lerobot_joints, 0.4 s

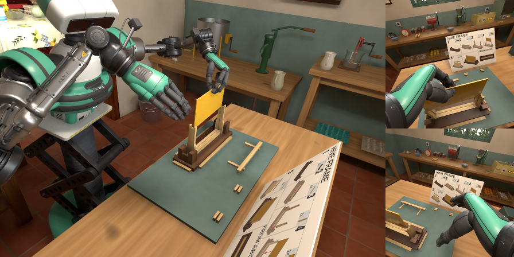R joints 79 57 -34 127 67 -91 80, 488 -150 332, 20 46 -87, 96 -25 9, 96, tips 15 -12 123, 21 106 124, 4 106 125, -13 107 122, -28 104 102. L joints 88 62 -58 113 85 -63 51, 536 133 272, -1 -50 -86, -99 14 -7, 0, tips 15 -39 124, 24 -52 126, 6 -52 125, -10 -43 56, -22 -42 51. Torso joints 205. Base. Camera 729 -674 629, -26 80 -54, 93 35 7
{"right_j1.pos": 79.3, "right_j2.pos": 57.0, "right_j3.pos": -34.2, "right_j4.pos": 127.0, "right_j5.pos": 67.4, "right_j6.pos": -91.1, "right_j7.pos": 79.7, "right_grip.pos": 100, "right_thumb_x.pos": 15.0, "right_thumb_y.pos": -12.1, "right_thumb_z.pos": 123.1, "right_index_x.pos": 21.1, "right_index_y.pos": 105.7, "right_index_z.pos": 124.2, "right_middle_x.pos": 4.0, "right_middle_y.pos": 106.3, "right_middle_z.pos": 125.3, "right_ring_x.pos": -12.5, "right_ring_y.pos": 106.7, "right_ring_z.pos": 121.6, "right_little_x.pos": -28.2, "right_little_y.pos": 104.4, "right_little_z.pos": 102.2, "left_j1.pos": 87.7, "left_j2.pos": 62.4, "left_j3.pos": -57.5, "left_j4.pos": 112.5, "left_j5.pos": 85.1, "left_j6.pos": -63.3, "left_j7.pos": 50.8, "left_grip.pos": 0, "left_thumb_x.pos": 15.3, "left_thumb_y.pos": -38.6, "left_thumb_z.pos": 123.9, "left_index_x.pos": 23.5, "left_index_y.pos": -51.8, "left_index_z.pos": 126.0, "left_middle_x.pos": 6.0, "left_middle_y.pos": -52.4, "left_middle_z.pos": 125.2, "left_ring_x.pos": -9.7, "left_ring_y.pos": -42.6, "left_ring_z.pos": 55.6, "left_little_x.pos": -21.9, "left_little_y.pos": -41.6, "left_little_z.pos": 51.0, "t1.pos": 204.9, "forward.pos": 0.0, "left.pos": 0.0, "turn_left.pos": 0.0}

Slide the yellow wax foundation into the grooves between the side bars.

{"right_j1.pos": 79.4, "right_j2.pos": 57.0, "right_j3.pos": -34.2, "right_j4.pos": 127.0, "right_j5.pos": 67.4, "right_j6.pos": -91.1, "right_j7.pos": 79.7, "right_grip.pos": 100, "right_thumb_x.pos": 14.9, "right_thumb_y.pos": -12.0, "right_thumb_z.pos": 123.1, "right_index_x.pos": 21.1, "right_index_y.pos": 105.6, "right_index_z.pos": 124.2, "right_middle_x.pos": 3.9, "right_middle_y.pos": 106.3, "right_middle_z.pos": 125.3, "right_ring_x.pos": -12.6, "right_ring_y.pos": 106.7, "right_ring_z.pos": 121.6, "right_little_x.pos": -28.2, "right_little_y.pos": 104.3, "right_little_z.pos": 102.2, "left_j1.pos": 86.7, "left_j2.pos": 62.7, "left_j3.pos": -58.0, "left_j4.pos": 113.0, "left_j5.pos": 84.2, "left_j6.pos": -62.4, "left_j7.pos": 50.7, "left_grip.pos": 0, "left_thumb_x.pos": 17.4, "left_thumb_y.pos": -50.1, "left_thumb_z.pos": 119.9, "left_index_x.pos": 22.3, "left_index_y.pos": -44.9, "left_index_z.pos": 123.0, "left_middle_x.pos": 5.8, "left_middle_y.pos": -47.2, "left_middle_z.pos": 122.7, "left_ring_x.pos": -9.8, "left_ring_y.pos": -42.4, "left_ring_z.pos": 55.7, "left_little_x.pos": -21.6, "left_little_y.pos": -41.6, "left_little_z.pos": 51.0, "t1.pos": 204.9, "forward.pos": 0.0, "left.pos": -0.1, "turn_left.pos": 0.0}
